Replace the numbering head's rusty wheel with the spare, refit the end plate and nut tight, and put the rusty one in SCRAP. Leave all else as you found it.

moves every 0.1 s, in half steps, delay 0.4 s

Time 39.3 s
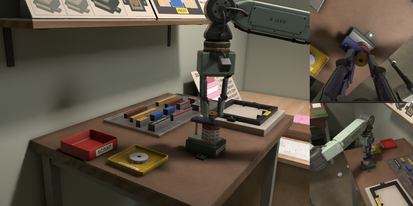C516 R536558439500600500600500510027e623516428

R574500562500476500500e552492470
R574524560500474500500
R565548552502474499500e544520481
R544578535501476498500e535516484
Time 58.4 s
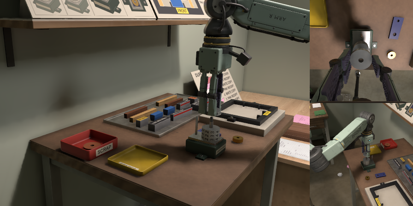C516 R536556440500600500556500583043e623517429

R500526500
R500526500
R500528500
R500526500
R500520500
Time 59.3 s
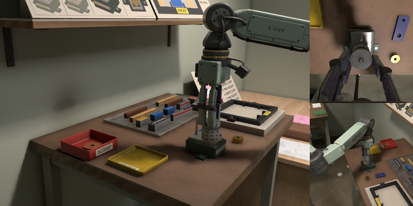C516 R535565440500600500556500583043e624522430

hold
R500502500500500500510
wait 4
R500500500
hold
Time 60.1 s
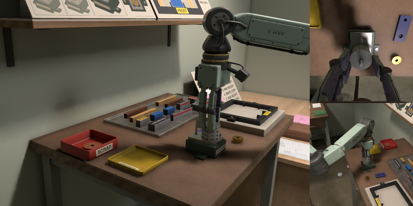C516 R535566440500600500556500583043e624522430

hold
R500494500
R500486500
R500474500
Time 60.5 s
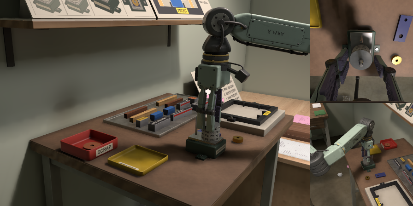C516 R535566440500600500556500583054e624522430

R500460500
R504456520500502500491
R506460555
R510476585500504500500
R513490600500506500500
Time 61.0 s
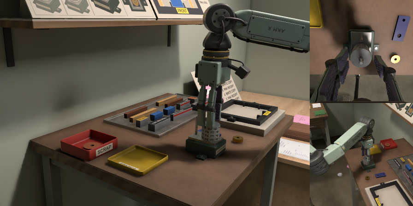C516 R535562440500600500556500583054e623519430

R513514600500506500500
R512544590502504499500
R508568569502504499500e495528510
R504582543502506499500
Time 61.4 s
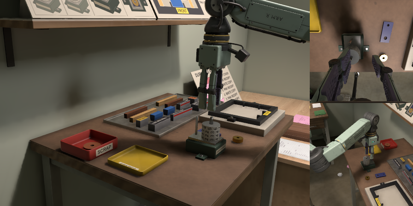C516 R537554453500600500558500582045e621518430

R501572518
R502550506502504499500
R502526501
R500510500
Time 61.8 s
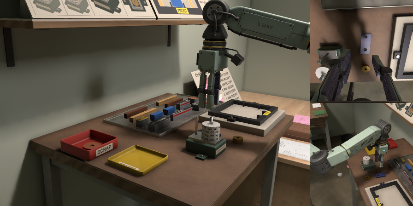C516 R539564470500600499561501579045e619524433

hold
hold
hold
R500524500500502500500
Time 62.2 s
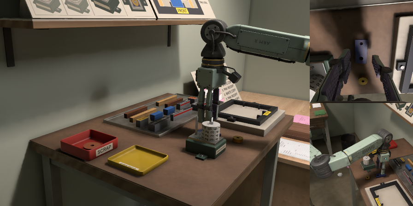C516 R540573471500600500563500578045e620528433

R499546498
R499546498
R500530500
R500516500
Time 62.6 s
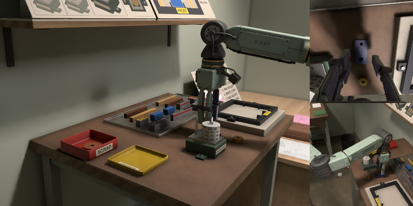C516 R539575471500600500563500578045e620529433

R500510500
hold
hold
R500500500501500502460
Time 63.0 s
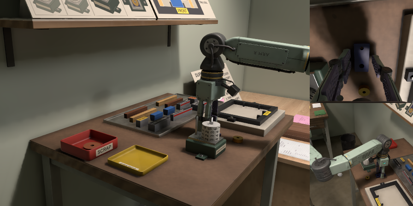C516 R539582471500600500563500577045e621532434

R500500500501500502460
R500500500500500500460
R500500500500500500460
hold
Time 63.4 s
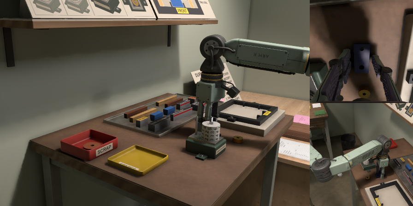C516 R539583471500600500563500577044e621533434

hold
hold
hold
hold
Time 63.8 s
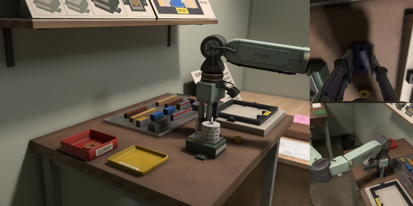C516 R539583471500600500563500577032e621533434

hold
R500484500
R500464500
R500432500500498500500
R499406496500496500500
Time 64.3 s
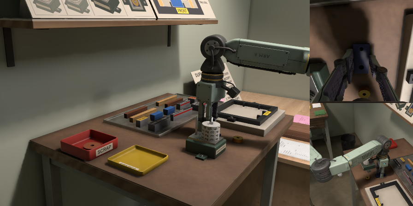C516 R539583471500600500563500577031e621533434

R495394483500496500500
R489398462499496498500
R482426430499496498500
R475462407500494500500
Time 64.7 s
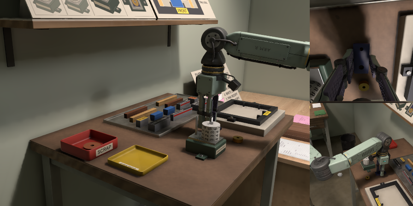C516 R539573471500600500563500578031e620526433

R474486397500494500500
R476502405498496501500
R482512432498496501500
R490514467498496501500
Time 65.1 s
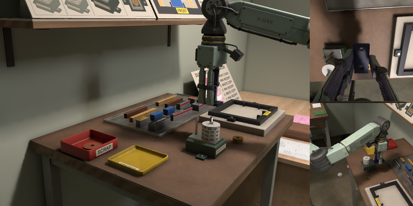C516 R536555460500600501560499580031e619518431

R496510487
R499504496
hold
hold
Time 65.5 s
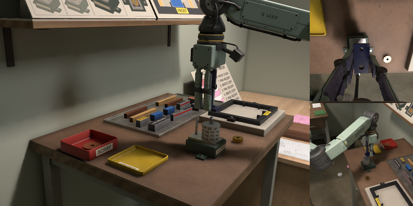C516 R532555443500600501557499582031e619517431

R500510500
R500522500
R500528500
R500528500
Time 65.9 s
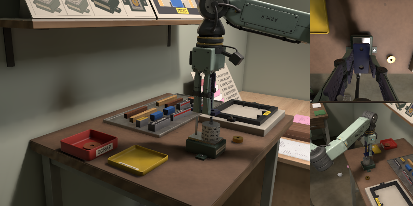C516 R532556442500600500556500583031e619518431

R500520500
R500514500
hold
hold
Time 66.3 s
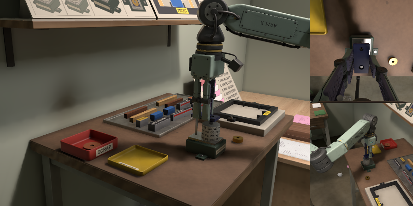C516 R532561442500600500557500583031e619520431

R500502500500500500510
hold
hold
hold
